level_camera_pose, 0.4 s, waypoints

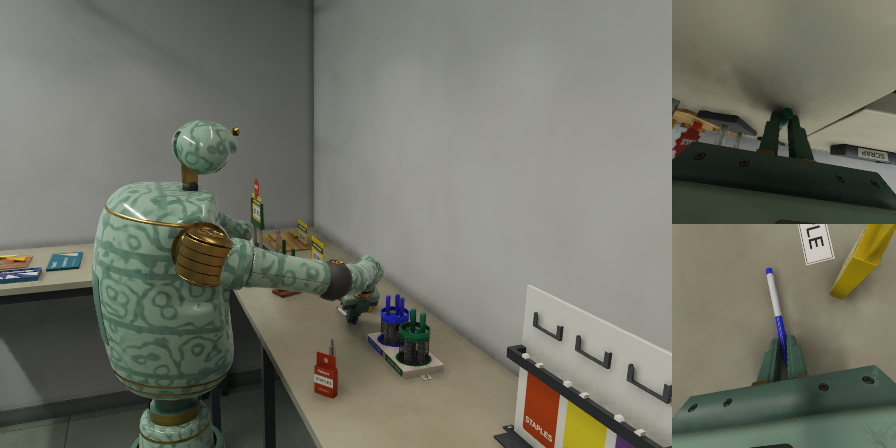R 55 674 1597, -19 87 46, 93 0 37, 10. L -394 674 2204, -19 71 68, -96 0 -26, 13. Base. Camera 1540, 0 23 97, 100 -1 0
R514668649481587546593500537010 L402668801481571568404500474013 B500500500

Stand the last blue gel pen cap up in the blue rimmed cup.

R514651644500589545582474550008 L414651778492578562406515469009
